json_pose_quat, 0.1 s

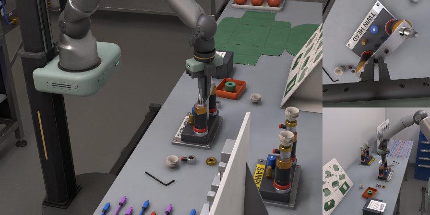R 565 -159 165, 0 0 -100, 71 70 0, 9. Base. Camera 940 -1644 999, -29 82 -50, 95 31 -4
{"arm": {"position": [0.565, -0.159, 0.165], "rotation": [0.001, 0.386, 0.922, 0.000], "gripper": 0.009}, "base": [0.000, 0.000, 0.000]}

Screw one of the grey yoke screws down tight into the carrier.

{"arm": {"position": [0.564, -0.159, 0.165], "rotation": [0.001, 0.446, 0.895, 0.000], "gripper": 0.000}}
